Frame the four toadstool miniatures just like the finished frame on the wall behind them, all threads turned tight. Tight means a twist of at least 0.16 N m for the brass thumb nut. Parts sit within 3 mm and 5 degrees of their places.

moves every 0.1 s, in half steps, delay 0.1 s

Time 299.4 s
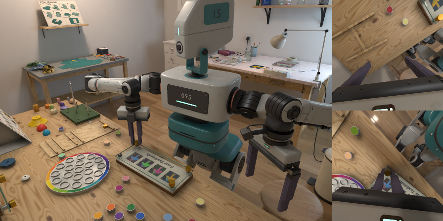C526 R463645466500600500594500465021e409590516 L568627373499600501470499595128e634584398

R500502500500600500500
R500502500500600500500
R500502500499598502500e501484503
R500502500499598502500
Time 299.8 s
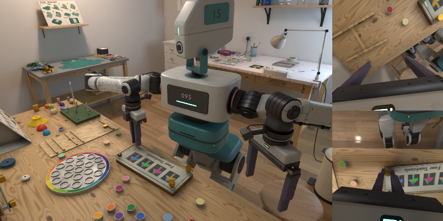C526 R463645465500600500535500406021e409586517 L568627373499600501470499595128e634584398

R500502500500600500500
R500502500500600500500
R500502500500600500500
R500502500500598500500e500488504
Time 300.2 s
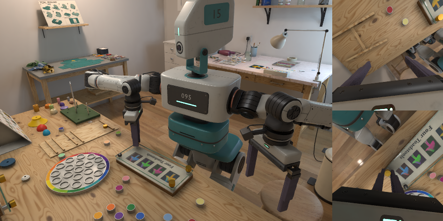C526 R463645465500600500460500408021e410585517 L568627373499600501470499595128e634584398

R500502500500598500500
R500502500500600500500
R500502500500598500500
R500502500500590500500e502486505
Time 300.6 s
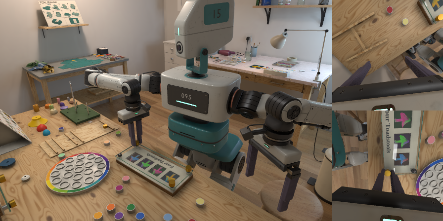C526 R463645465500600500408500461021e410582518 L568627373499600501470499595128e634584398

R500502500499580502500
R500502500499576502500
R500500500500576500500
R500500500500576500500
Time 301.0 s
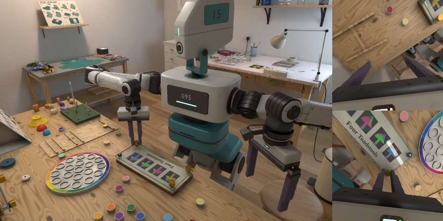C526 R463645465500600500402500519021e410580518 L568627373499600501470499595128e634584398

R500500500500576500500
R500500500500578500500e503486503
R500500500499574502500
R500500500499546502500
